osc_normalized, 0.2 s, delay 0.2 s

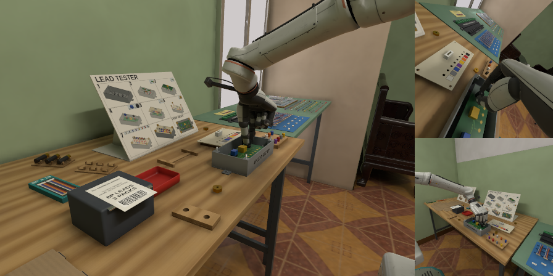R 590 -297 59, 0 -6 -100, -3 -100 6, 5, tips 22 47 176, 23 83 178, 9 64 89, -15 60 80, -31 60 72. Base. Camera 302 471 317, 49 -82 -31, -85 -52 2

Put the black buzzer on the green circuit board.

[-0.001, 0.000, -0.019, 0.000, 0.000, 0.000, 1.00, 0.000, 0.000, 0.000, 0.000, 0.000, 0.000, 0.000, 0.000, 0.000, 0.000, 0.000, 0.000, 0.000, 0.000, 0.000, 0.000, 0.000, 0.000]
